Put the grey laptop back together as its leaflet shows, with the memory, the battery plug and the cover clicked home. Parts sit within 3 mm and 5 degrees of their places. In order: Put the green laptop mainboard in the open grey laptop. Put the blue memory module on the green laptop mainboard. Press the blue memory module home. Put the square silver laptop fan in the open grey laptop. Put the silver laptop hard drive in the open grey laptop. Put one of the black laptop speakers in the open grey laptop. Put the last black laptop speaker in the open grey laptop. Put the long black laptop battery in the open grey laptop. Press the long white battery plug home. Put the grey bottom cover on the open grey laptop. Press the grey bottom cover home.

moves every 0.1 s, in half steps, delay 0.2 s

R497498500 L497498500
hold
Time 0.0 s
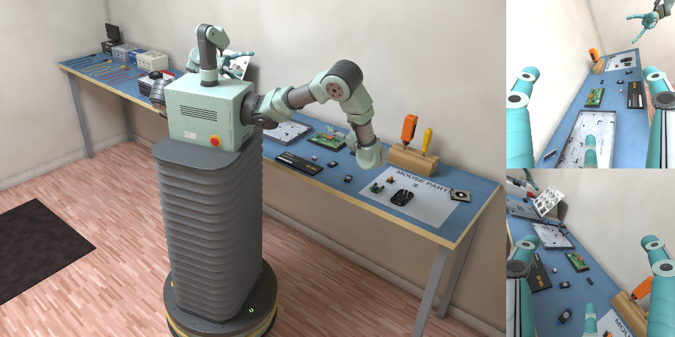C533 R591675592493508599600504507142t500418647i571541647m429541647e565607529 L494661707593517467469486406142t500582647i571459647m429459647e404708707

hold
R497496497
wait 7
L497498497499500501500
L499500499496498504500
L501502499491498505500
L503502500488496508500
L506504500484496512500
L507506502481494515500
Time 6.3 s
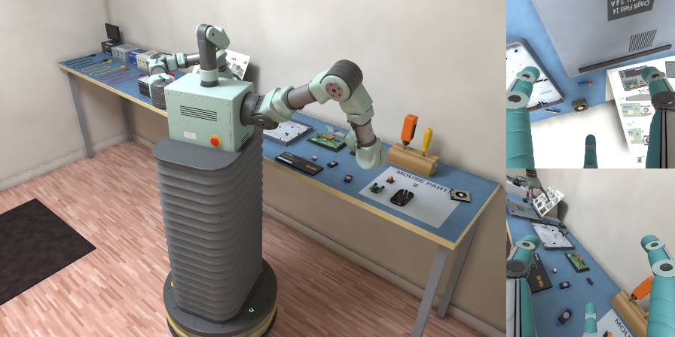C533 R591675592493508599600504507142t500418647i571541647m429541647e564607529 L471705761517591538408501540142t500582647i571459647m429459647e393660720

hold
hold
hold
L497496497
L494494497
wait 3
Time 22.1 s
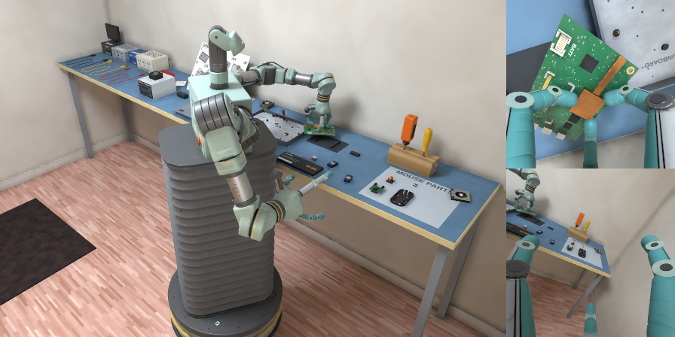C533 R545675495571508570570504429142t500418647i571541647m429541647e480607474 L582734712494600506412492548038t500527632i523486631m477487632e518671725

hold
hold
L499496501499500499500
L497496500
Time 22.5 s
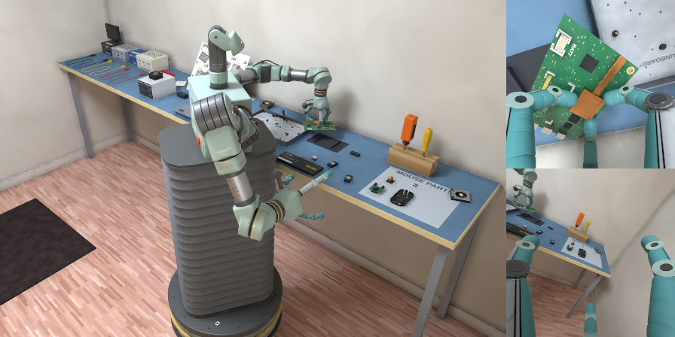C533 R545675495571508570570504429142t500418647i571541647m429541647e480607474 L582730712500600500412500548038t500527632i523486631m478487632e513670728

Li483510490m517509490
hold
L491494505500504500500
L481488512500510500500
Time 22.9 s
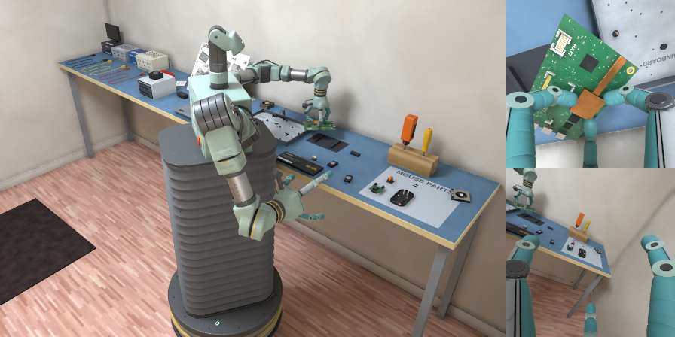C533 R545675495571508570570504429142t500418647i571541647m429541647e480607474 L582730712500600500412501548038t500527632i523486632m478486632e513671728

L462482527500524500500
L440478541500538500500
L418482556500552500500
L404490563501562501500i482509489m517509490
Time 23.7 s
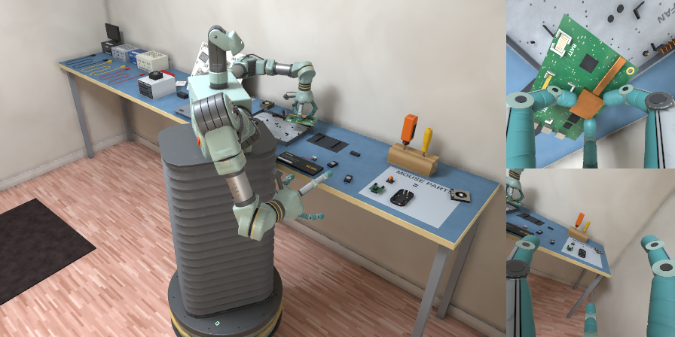C533 R545675495571508570570504429142t500418647i571541647m429541647e480607474 L562727725500600500441499581038t500527632i523486632m478486632e495666738

L464518522500522500500
L483508511501510501500
hold
hold
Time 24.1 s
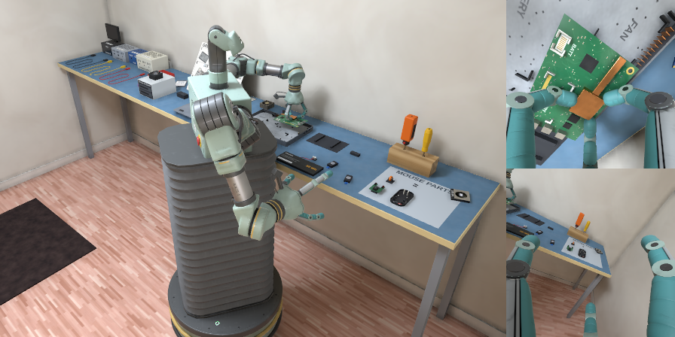C533 R545675495571508570570504429142t500418647i571541647m429541647e480607474 L553732732500600500460499592038t500527632i523486632m478486632e484667742

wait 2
Lm518508490
L500498500
L504504499
L510512499
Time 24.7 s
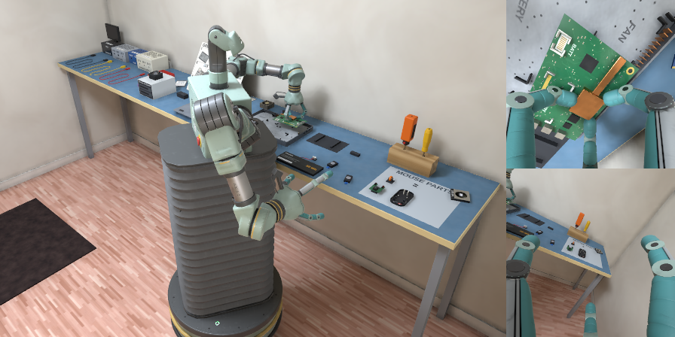C533 R545675495571508570570504429142t500418647i571541647m429541647e480607474 L552732732499600501461499592038t500527632i523486632m478486632e484667742

L516522499497502500500
L517528501
L513530499
L507526499
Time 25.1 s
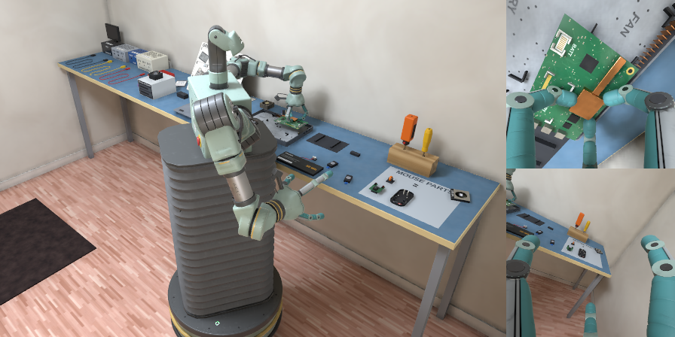C533 R545675495571508570570504429142t500418647i571541647m429541647e480607474 L555735732499600500462499592038t500527632i523486632m478486632e485668741

L503520497i481508489
L500514500
L500508500
L497508500t500490495i485507492m513506493
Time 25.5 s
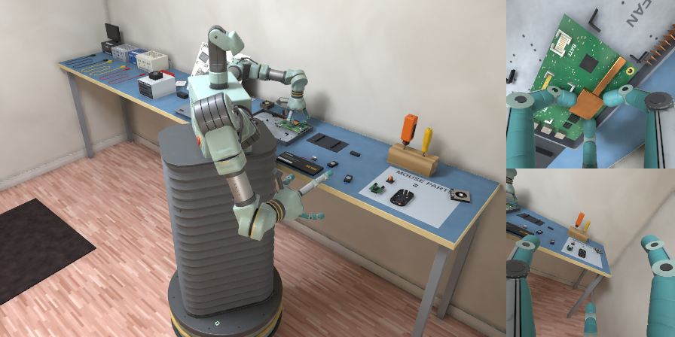C533 R545675495571508570570504429142t500418647i571541647m429541647e480607474 L556740732499600500462500592038t500527632i523486632m478486632e488670740

Lt500497498i494503498m505502498
Lt500501500i501500500m499500500
Lt500502500i502499500m498499500
Lt500503500i502499499m497498500
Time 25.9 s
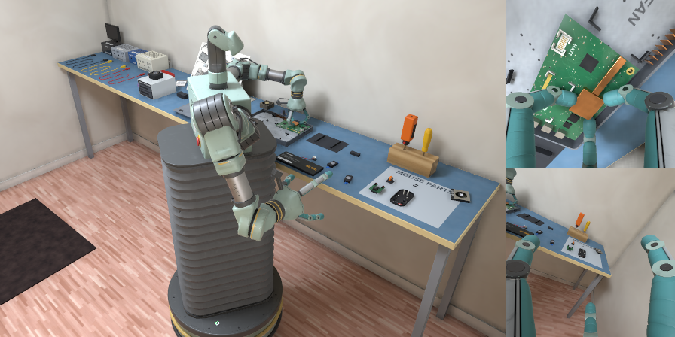C533 R545675495571508570570504429142t500418647i571541647m429541647e480607474 L556740732500600500462500592038t500527632i524485633m478486632e487671740

Lt500504500i501499499
L499506501m497497501
Lm496497501
Lt500504501
Lm495496502
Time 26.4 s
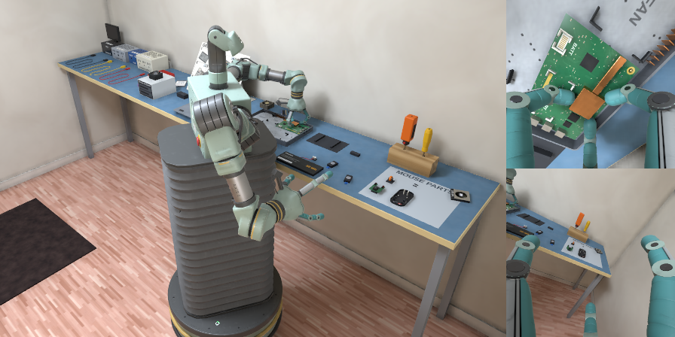C533 R545675495571508570570504429142t500418647i571541647m429541647e480607474 L556741732500600500461500592042t500529632i526484632m477486631e487671740

L497504503t500504501
L497500503m495496502
L497494503m495496502
L497480503m496496502
L497462503500502500500m497498502
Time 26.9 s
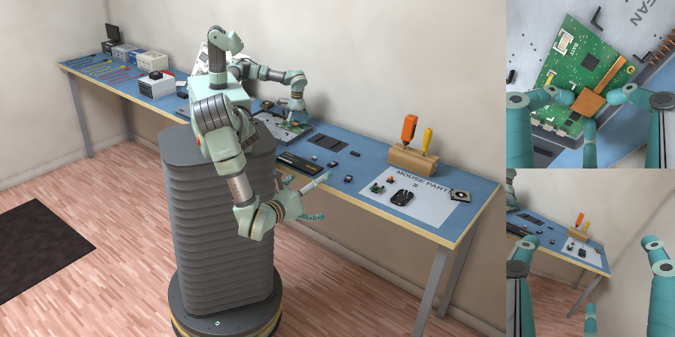C533 R545675495571508570570504429142t500418647i571541647m429541647e481607474 L556741732500600500462500592045t500531632i526484632m475484631e488671740

L497444500t500499500m501501500
L496438498i501500500m501503499
L496446498
L497460500t500499500
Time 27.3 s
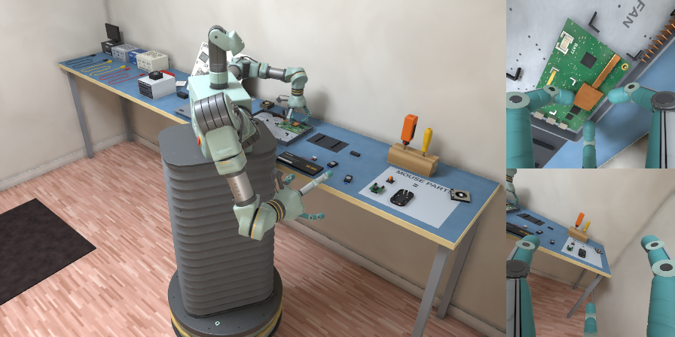C533 R545675495571508570570504429142t500418647i571541647m429541647e480607474 L556736732500600500462500593050t500533632i526484632m471481633e487669741

L499476501499500499500
Lm500501500
hold
hold
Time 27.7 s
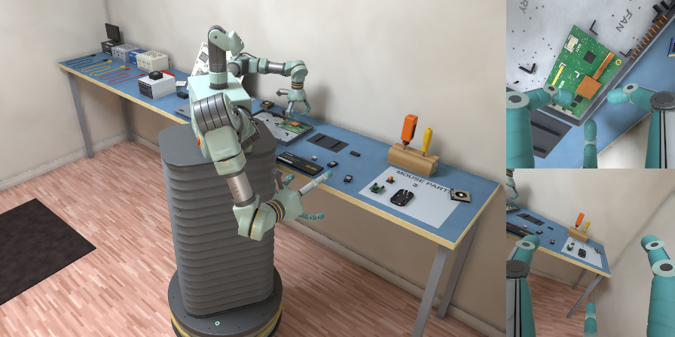C533 R545675495571508570570504429142t500418647i571541647m429541647e480607474 L556728732500600500462500593048t500532632i527484632m472483632e487665741

L494496511504490496500
L490492528509478489500
L483488556515458481500
L479488578517442474500
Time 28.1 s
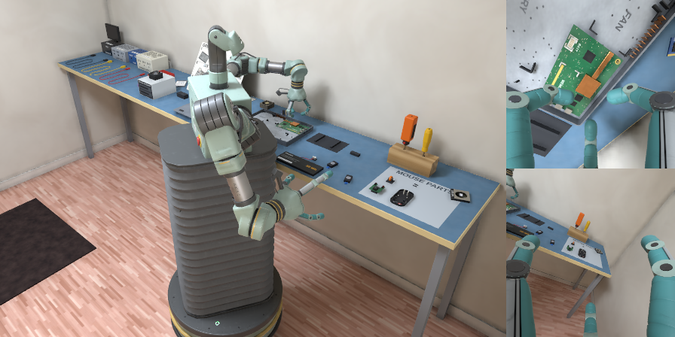C533 R545675495571508570570504429142t500418647i571541647m429541647e480607474 L556728732501600500462500592048t500532632i527484632m472484632e486665741

L473492601514426474500
L472496612510418478500
L472504620499412487500
L473512622489412497500
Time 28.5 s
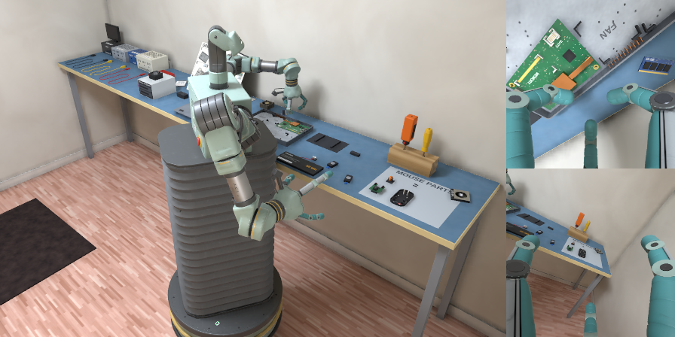C533 R545675495571508570570504429142t500418647i571541647m429541647e480607474 L554726745512599511435500576048t500532632i527484632m472484632e476666743

L476520614477418505500
L481526601474428510500
L485526579475444512500
L487522557481460512500
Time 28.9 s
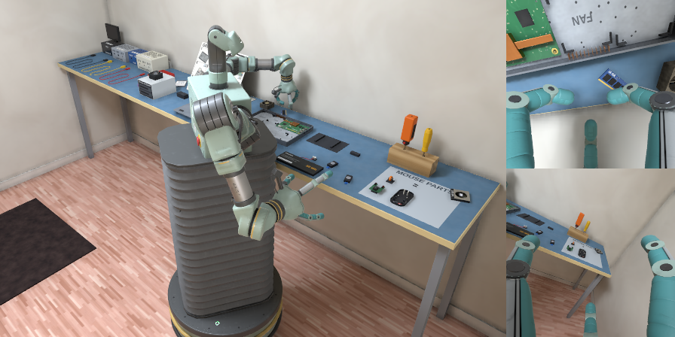C533 R545675495571508570570504429142t500418647i571541647m429541647e480607474 L549728766510599512406505533048t500532632i527484632m472484632e475667743

L491516543488476508500
L496514534m490497502
Lm487495502
Lm484494502
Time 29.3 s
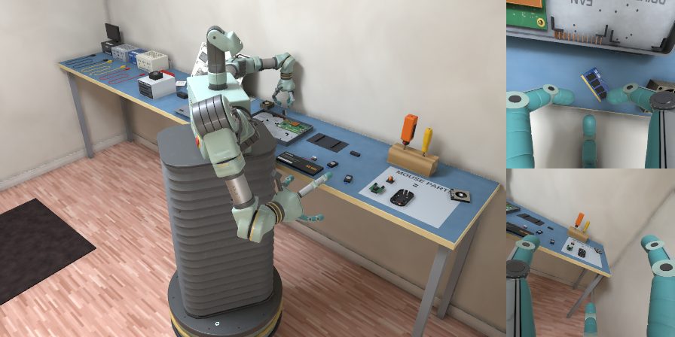C533 R544675493571507570570504429142t500418647i571541647m429541647e480607474 L547731774502600502400502505041t500532632i527484632m482488631e484669741

Lm481493502
Lm479493502
L500516524m477492502
L500526524491496508500m476491501
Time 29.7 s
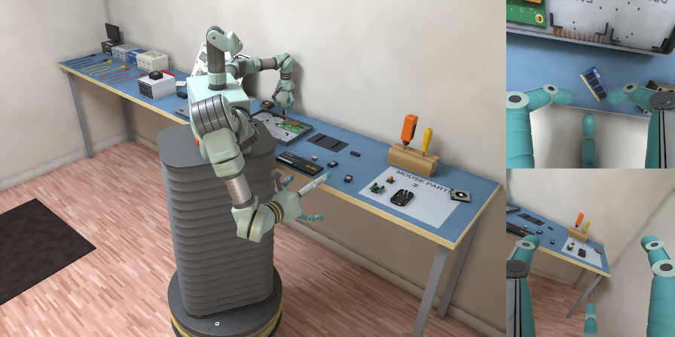C533 R544675494571507570570504429142t500418647i571541647m429541647e480607474 L546732775503600503400503504040t500532632i527484632m483488631e484669741

L497546524490496509500m475491501
L496566525487496512500m475491500
L499578525485496513500m477490500
L505574520485500513500m480489499
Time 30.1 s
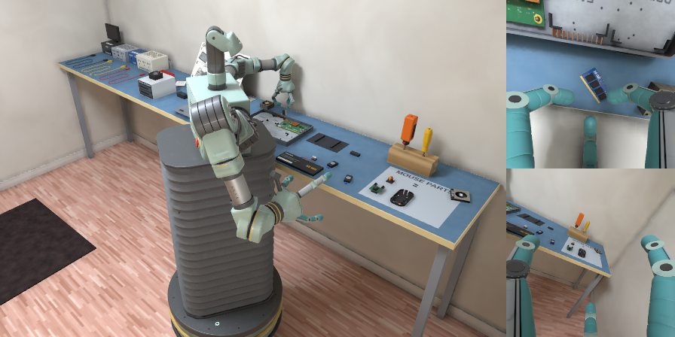C533 R544675493571507570570504429142t500418647i571541647m429541647e480607474 L546733774504600504400504503044t500532632i527484632m477487632e483670741

L512560513m481489499
L508502506499500501500m481488499
hold
Lm481487499
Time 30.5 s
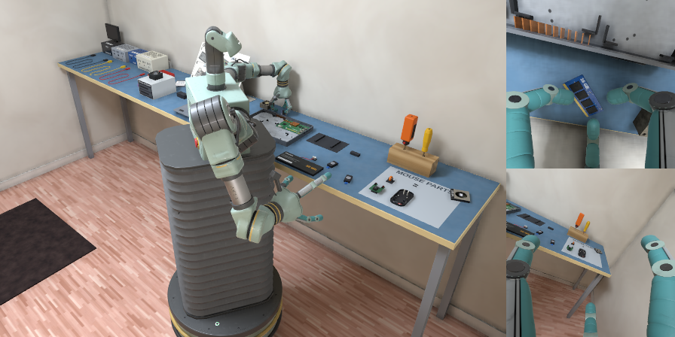C533 R544675493571507570570504429142t500418647i571541647m429541647e481607474 L542743778502600505400503498047t500532632i527484632m472488632e483675741

L510488508m488487499
Lm489486499
L511488509m490487499
L510488508m490489499
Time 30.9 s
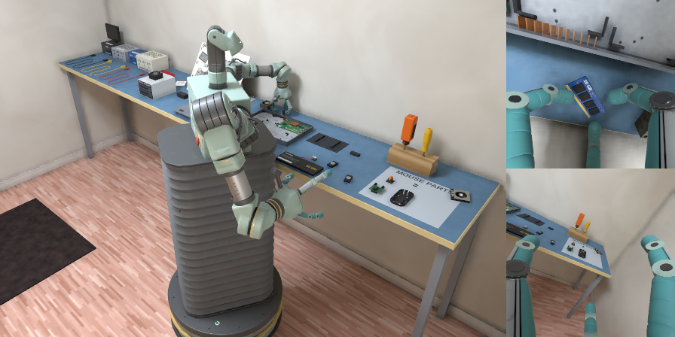C533 R544675495571508570570504429142t500418647i571541647m429541647e480607474 L543743777505600507400505496051t500532632i527484632m466487633e479674742

L506484503496508504500m491488499
L501480499497510503500m492488499
L497474494497516503500m494489499
L495470494496528504500m496490499
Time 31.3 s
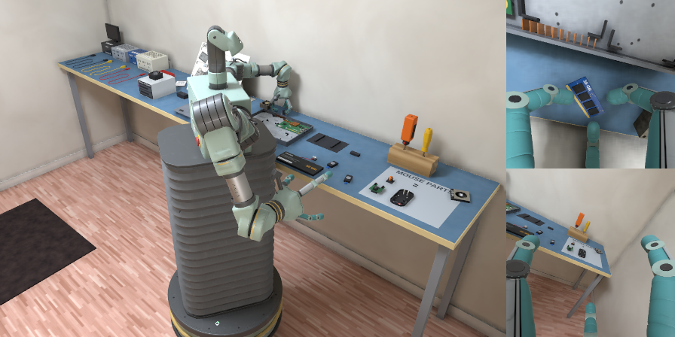C533 R545675494571508570570504429142t500418647i571541647m429541647e481607474 L543742776503600505400503495051t500532632i527484632m466485633e480673742

L493468495493544507500m498492500
L496470498491560508500m500495500
L497474500491572508500m501498500
L501478504491580505500m502500500
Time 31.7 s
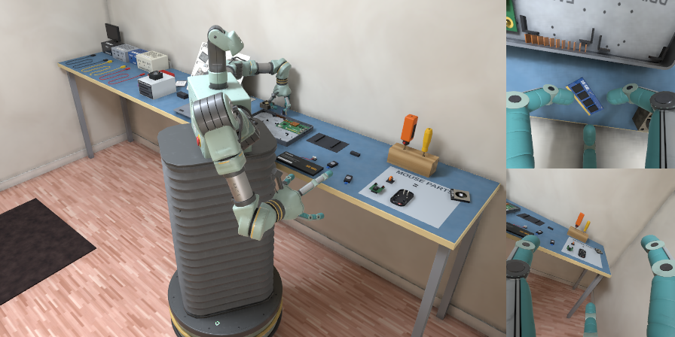C533 R545675495571508570570504429142t500418647i571541647m429541647e480607474 L541738776502600502400502507054t500532632i527484632m465477632e478671742

L504482507493582504500m502501500
L508486509494582503500m503502500
L511490509497578500500m503503500
L512492510497574500500m503504500
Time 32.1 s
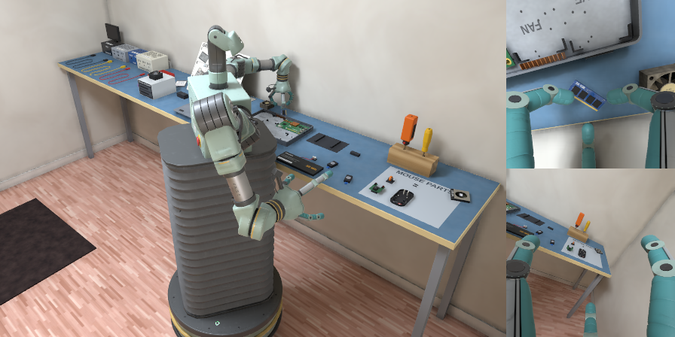C533 R545675495571508570570504429142t500418647i571541647m429541647e480607474 L541735776499600497412500548052t500532632i527484632m468477633e482669742

L509496510499564499500m502505500
L507496507499550499500m502504500
L503498506501532499500
L501496501500516500500
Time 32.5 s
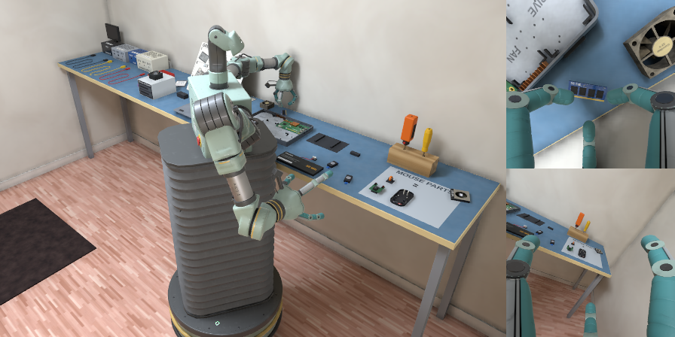C533 R545675495571508570570504429142t500418647i571541647m429541647e480607474 L543734778497600496442502581049t500532632i527484632m471481633e487667741

hold
hold
hold
hold
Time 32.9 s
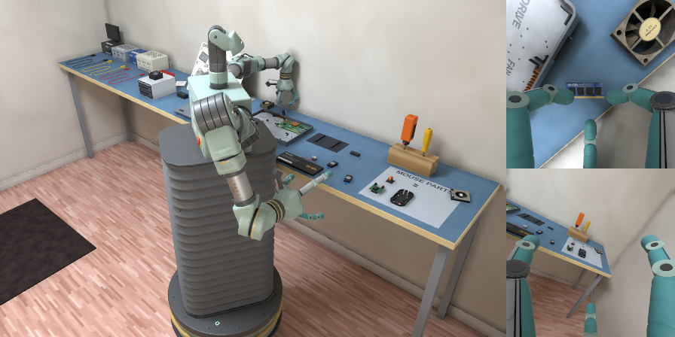C533 R545675495571508570570504429142t500418647i571541647m429541647e480607474 L544734779497600496454502589048t500532632i527484632m473484633e489667740

hold
hold
L497498497
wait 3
L496500498501500499500
L493504495503498497500
L490514492504498496500
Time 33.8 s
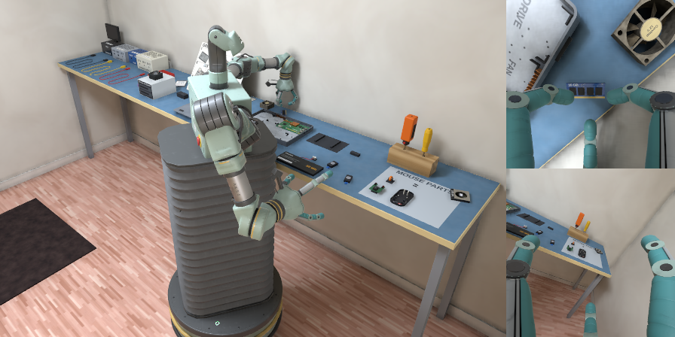C533 R545675495571508570570504429142t500418647i571541647m429541647e480607474 L544734779497600496454502589048t500532632i527484632m473484633e489667740

L489522491504498496500
L490528492504498496500
L493526495504498496500
L496522496
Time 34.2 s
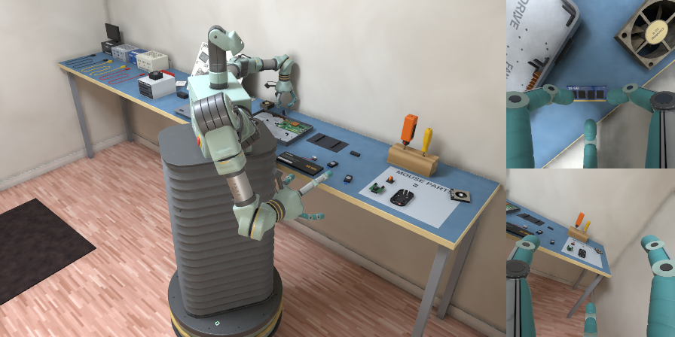C533 R545675495571508570570504429142t500418647i571541647m429541647e480607474 L543736778499600498453501588048t500532632i527484632m473484633e485668741

L496516498
hold
hold
hold
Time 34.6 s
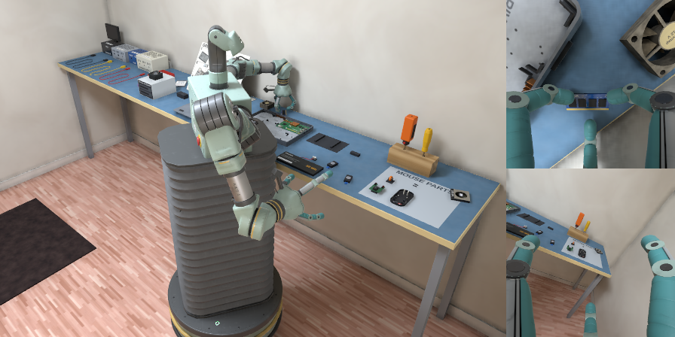C533 R545675495571508570570504429142t500418647i571541647m429541647e480607474 L542741777500600500453500588048t500532632i527484632m473484633e482670742

L499508499
L500520497
L500524497
L499520499
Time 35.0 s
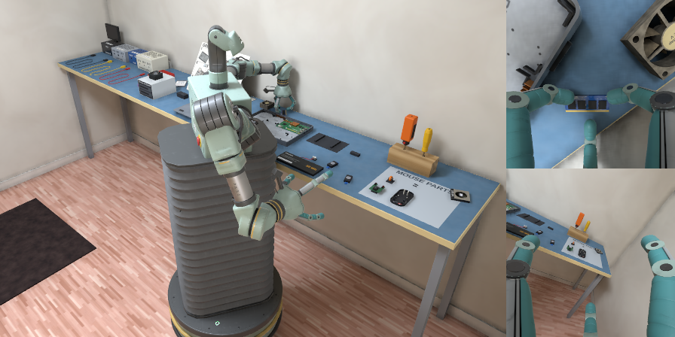C533 R545675495571508570570504429142t500418647i571541647m429541647e480607474 L542742777500600500453500588048t500532632i527484632m473484633e482671742

hold
hold
Li500500501
Lt500497501i497502501m503502501
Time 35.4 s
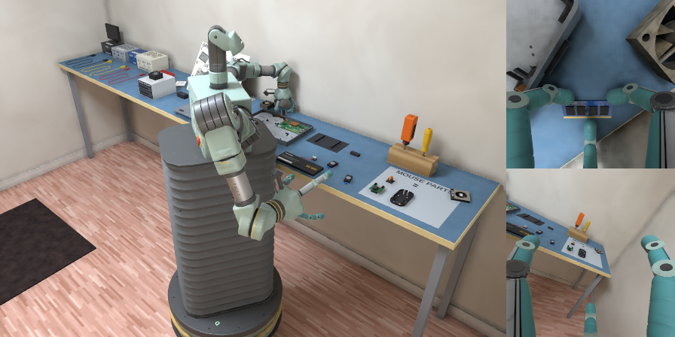C533 R545675495571508570570504429142t500418647i571541647m429541647e480607474 L542745777501600500453500588048t500532632i527484632m473484632e483672741

Lt500496501i496503501m504503501
Lt500496500m504503500
Lt500495500i496503500m504503500
Lt500498499i499501499m501501499
Lt500496498i496502498m504502498
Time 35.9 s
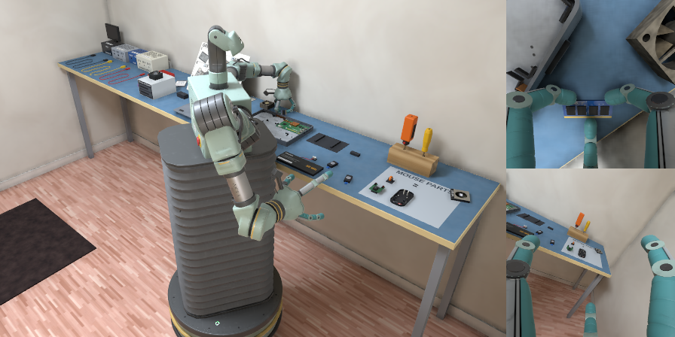C533 R545675495571508570570504429142t500418647i571541647m429541647e480607474 L542745777501600500453500588041t500528633i524486633m475486633e483672741

Lm505503497
L499498499m505503498
L497492497t500497499m504503499
L496476496
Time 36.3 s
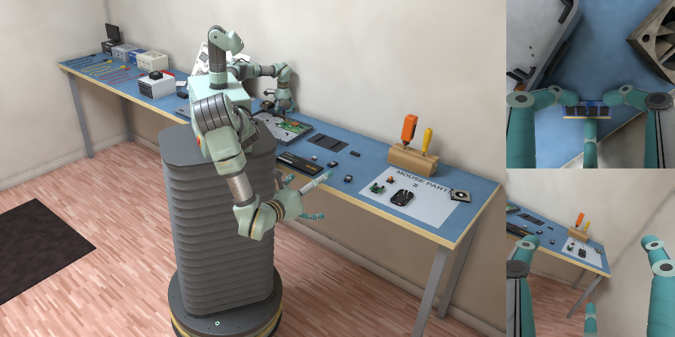C533 R545675495571508570570504429142t500418647i571541647m429541647e480607474 L542745777501600500453500588038t500527632i523488632m476486632e483673741

L492458494
L489440491i498499499m505504497
L488434490
L489442488
